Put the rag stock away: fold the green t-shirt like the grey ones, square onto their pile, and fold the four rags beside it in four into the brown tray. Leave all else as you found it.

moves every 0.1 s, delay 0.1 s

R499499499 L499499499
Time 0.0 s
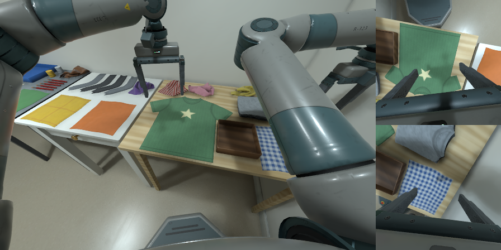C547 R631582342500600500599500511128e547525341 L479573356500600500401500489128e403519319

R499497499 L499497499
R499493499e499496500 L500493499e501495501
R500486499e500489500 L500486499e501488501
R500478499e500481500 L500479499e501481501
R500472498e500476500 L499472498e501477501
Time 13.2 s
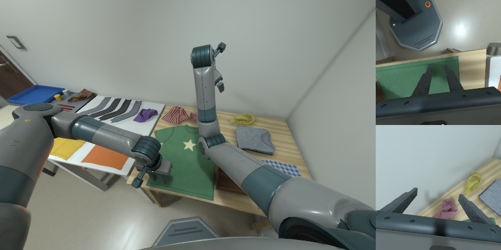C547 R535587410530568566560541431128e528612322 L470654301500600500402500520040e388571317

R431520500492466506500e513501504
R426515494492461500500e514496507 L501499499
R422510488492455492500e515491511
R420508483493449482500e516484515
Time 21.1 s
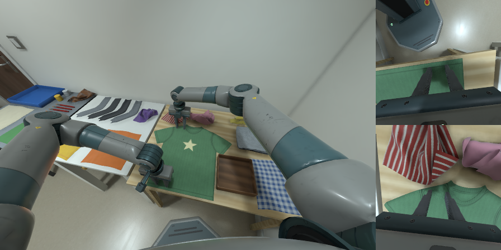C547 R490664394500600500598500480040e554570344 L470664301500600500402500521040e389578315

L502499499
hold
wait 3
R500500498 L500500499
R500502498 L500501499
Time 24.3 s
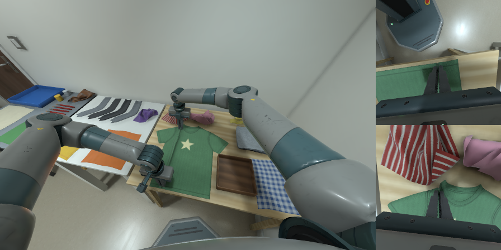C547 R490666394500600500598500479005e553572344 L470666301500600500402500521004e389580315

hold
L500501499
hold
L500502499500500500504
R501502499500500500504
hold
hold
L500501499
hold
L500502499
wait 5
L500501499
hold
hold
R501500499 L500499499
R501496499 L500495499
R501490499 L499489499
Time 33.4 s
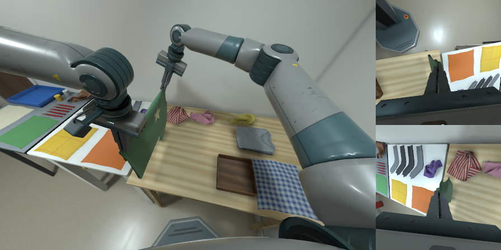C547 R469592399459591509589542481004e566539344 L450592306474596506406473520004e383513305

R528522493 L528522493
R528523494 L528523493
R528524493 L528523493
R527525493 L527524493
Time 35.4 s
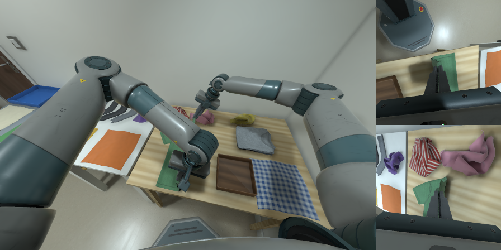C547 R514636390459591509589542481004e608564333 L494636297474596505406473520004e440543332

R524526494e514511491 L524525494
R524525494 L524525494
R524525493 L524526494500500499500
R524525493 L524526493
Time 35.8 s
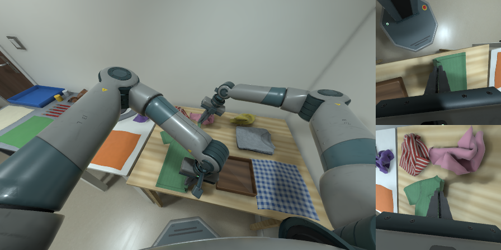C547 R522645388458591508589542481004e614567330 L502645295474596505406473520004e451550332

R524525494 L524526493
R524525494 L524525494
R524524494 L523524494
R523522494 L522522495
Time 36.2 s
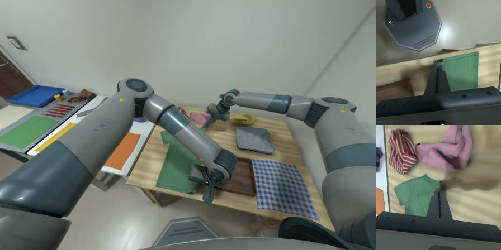C547 R530654386458591508589542481004e619572326 L511654293474596505406474520004e459558331

R519519495 L519519495
R515515495 L516516495e512522495
R511511496 L511511496e505523496
R507507498 L507508497e500523497
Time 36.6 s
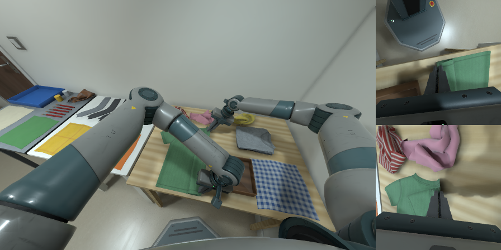C547 R537661385458591508589542481004e623575322 L517661292474596505406474520004e466565329

Le499514498
R501501499
hold
hold
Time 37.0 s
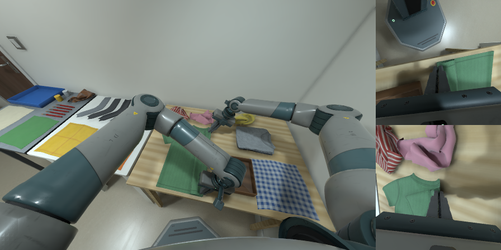C547 R538663384459591508589542481004e624576321 L519663291474597505406474520004e466571328

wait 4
R498498498
R497498498 L498499499
hold
R498499499
hold
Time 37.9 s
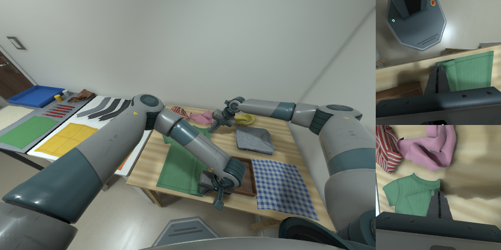C547 R538663384459591508589542481004e624576321 L518663291474597505406474520004e466571328

hold
R499499499500500500520 L500500499500500500520
hold
hold
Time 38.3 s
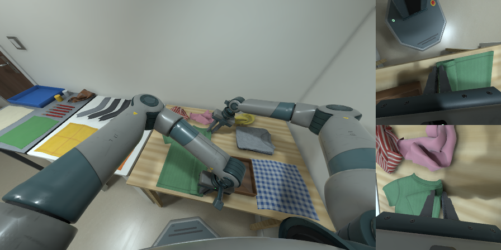C547 R538663384459591508589542481024e624576321 L518663291474597505406474520021e466571328

L499499499
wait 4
R502495498 L500496498
R504490498 L502491498
R508483497501500500500 L504484498
R508478497e509487496 L504479498
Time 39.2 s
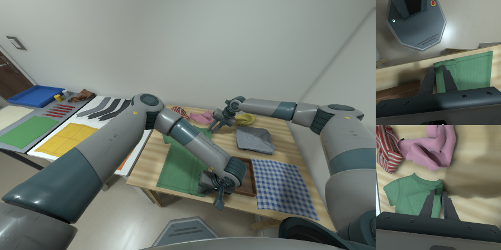C547 R539661384459591508589542481024e624576321 L519661291474597505405474520024e466570328

R505475497501500499500 L500475499500500499500
R496472498500500498500 L495474500500500498500
R482471497499500495500 L482474503500500495500
R467470497498500491500 L470475505499500493500
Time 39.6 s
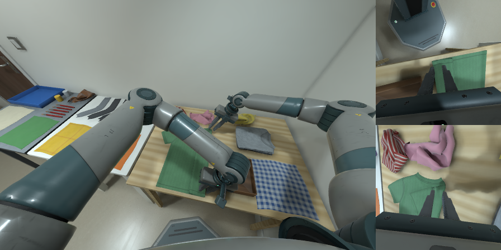C547 R540653384460591509589541481024e627571320 L519653291476597505405475520024e465565329

R454474496497500488500 L458478507498500491500
R447479496497500487500e446480537 L453481508497500490500
R447486496498500488500 L455488508498500491500
R450492496498500489500 L459493507498500493500
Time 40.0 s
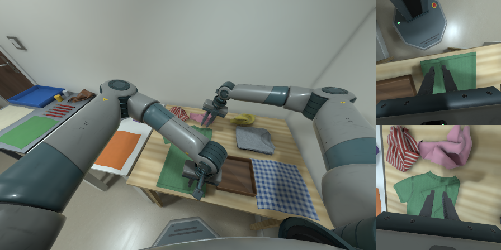C547 R525645383472596506594529480024e615565329 L506646294487599503403486520024e447560332

R453496496498500490500 L463497506499500494500
R453498496498500490500 L464499506499500495500
R451499497499500491500 L464500506499500496500
R450500497499500492500e436495518 L464501506499500496500
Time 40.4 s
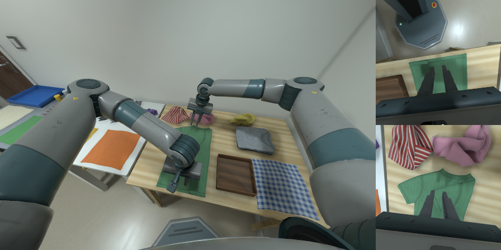C547 R509644382483599504596517479024e596561339 L493645297494600502402494521024e425559331

R449501497499500492500 L465501505499500497500
R450501498499500492500 L467502505499500497500
R452502498499500493500 L469503505
R456502498499500494500 L472504505500500498500
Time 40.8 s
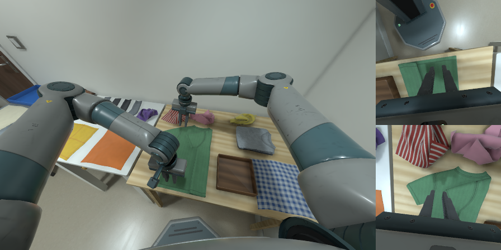C547 R492644381493600502598507479024e575560344 L482645299498600500402498521024e408559327

R463503498499500495500 L477503504
R469502498 L482503503500499499500
R478502498500500498500 L487502502
R485501499 L492502501
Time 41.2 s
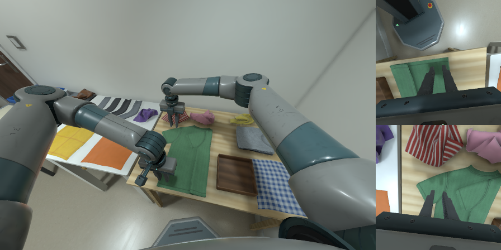C547 R480646381499600500598501479024e558561345 L474647301500600500402500520024e396559322

R492500499500500499500 L496500500
hold
hold
hold
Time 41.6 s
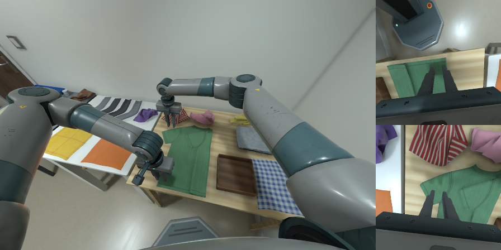C547 R477646381500600500598500479024e552562345 L472647301500600500402500520024e393559320

hold
hold
R502500499 L502500499
R503500499
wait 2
L501499499
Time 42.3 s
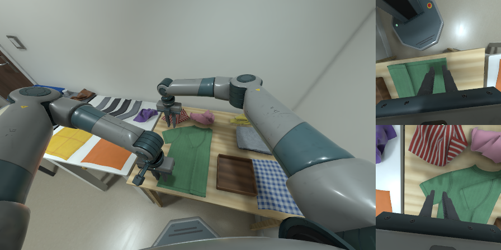C547 R477646381500600500598500479024e553562345 L473647301500600500402500520024e393559321

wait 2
R497500499501500500506 L500500500500500500506
R494502498 L499502500
R488506497e482504499 L497505501
R483510496e479506497 L495509501500501500500
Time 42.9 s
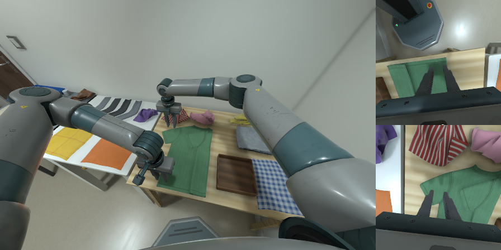C547 R476646381500600501598500479030e552562345 L472648301500600500402500520030e393560321

R479515496 L494514502
R478520496 L494518502
R482524496 L496522502
R488526497500500500500 L497524500e498515497
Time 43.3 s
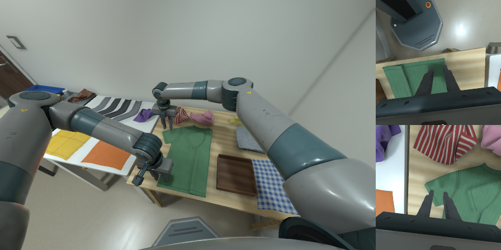C547 R470652380500600501598500479030e545565344 L471652302500600500402500521030e391563319

R494524498 L499523500
R498521499 L501521499
R500516499 L501516499
R501511499 L501511499
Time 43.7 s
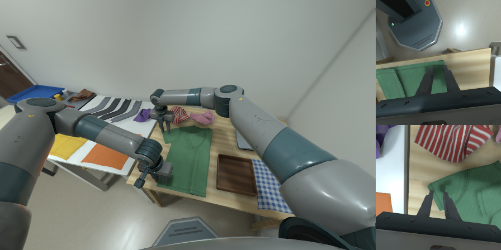C547 R466660380500600500598500479030e540571342 L470660302500600500402500521030e391568318

R501506499 L501506499
hold
R501500499
hold
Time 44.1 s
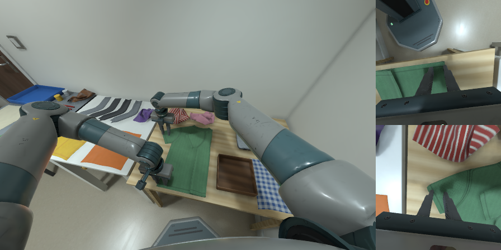C547 R466663380500600500598500479030e539573341 L470663302500600500402500521030e391570318

hold
L500500499
R501500499 L500501499
R501501499 L500502499
L501502500
L501502500
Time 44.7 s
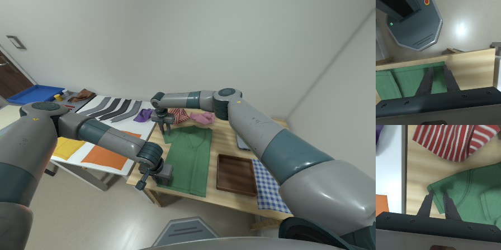C547 R466664380500600500598500479030e539573341 L470664302500600500402500521030e391571318

R501500499 L501502499
R501501499 L501502499
L501502499
R501501499 L501502499
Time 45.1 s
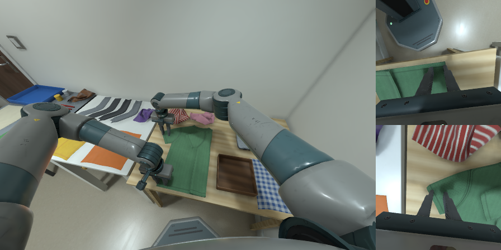C547 R466664380500600500598500479030e539573341 L470665303500600500402500521030e391571318

L501502499
L501502499
hold
hold
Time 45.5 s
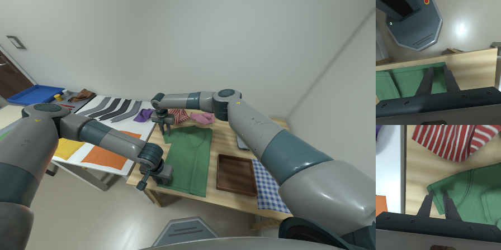C547 R466665380500600500598500479030e539574341 L470666303500600500402500521030e391572318

R501500499500500500494 L501501499500500500494
R501501499
R501501499500500500494 L500501499500500500494
R501501499500500500494
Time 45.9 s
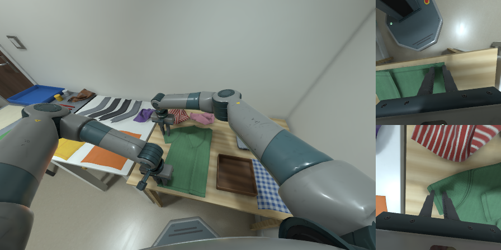C547 R466665380500600500598500479022e539574341 L470666303500600500402500521018e391572318

L500502499500500500494
R500501499500500500494
L501501499500500501496
R501502499500500500496
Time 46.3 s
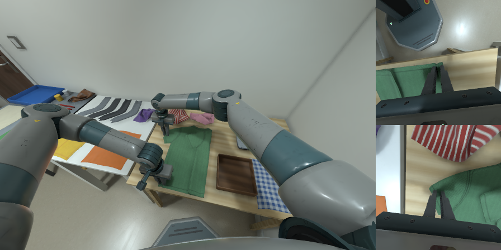C547 R466665380500600500598500479012e539574341 L470666303501600500402501521008e391572318

R501502499 L501502499500500501497
R501502499500500500497 L500502499500500500500
L500502499500500500497
hold
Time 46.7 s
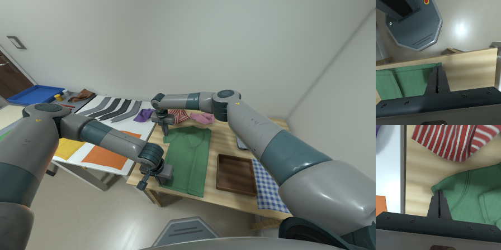C547 R466665380500600500598500479002e538574341 L470666303500600500402500521002e391572318

L501501498
R501502499500500500497 L501501498500500500504
hold
L500502499
R501502499500500500504
hold
L500501499
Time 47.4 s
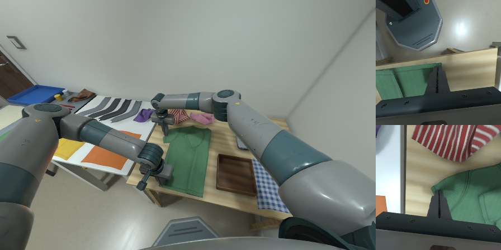C547 R466665380500600500598500480002e538574341 L470666303500600500402500521002e391572318

hold
hold
L501502499
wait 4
R501499499500500501500 L501501499
R502496499 L501500499500500501500
R503490499501500502500 L501498499501500502500
R504484498501500503500 L502496498501500503500
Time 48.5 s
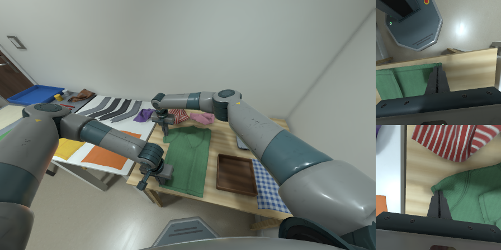C547 R466665380500600500598500480002e539574341 L470665303500600500402500521002e391572318

R507477498501500505500 L503493498501500504500
R509474497500500506500 L504491498501500504500
R513472497500501506500 L505490498501499505500
R515473496501500506500 L505491498501500505500
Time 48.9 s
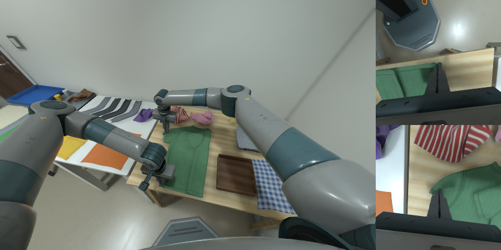C547 R468658379494600502598506480002e546571343 L471663302496600501402495521002e395571320

R518473495501500506500e537485504 L506491498501500506500
R522475494501500506500 L507492498501500505500
R525477494500500506500 L509493498501500505500
R527480493500500506500 L509494497501500505500
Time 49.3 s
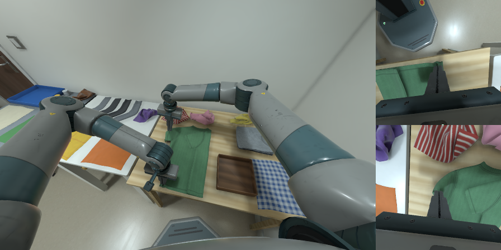C547 R474649378487599503597513480002e559566345 L472661302490599502403489521002e402569323

R529483493501500506500 L509494497501500505500
R529486493501500506500 L509494497501500505500
R530488493501500505500 L510495497501500505500
R531490492501500505500 L510495497501500505500
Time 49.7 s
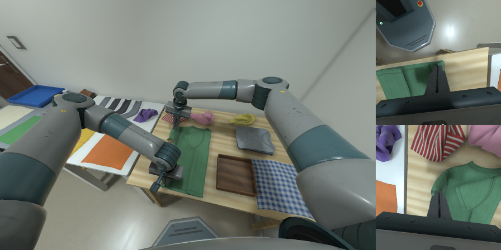C547 R484644376480598505596520480002e574563344 L475659301484599503403484520002e409568326

R532492492501500505500e540498492 L510497497501500504500
R532495492501500505500 L510498497501500504500
R532498492500500505500 L510499497501500504500
R532501492500500505500 L510499497501500505500
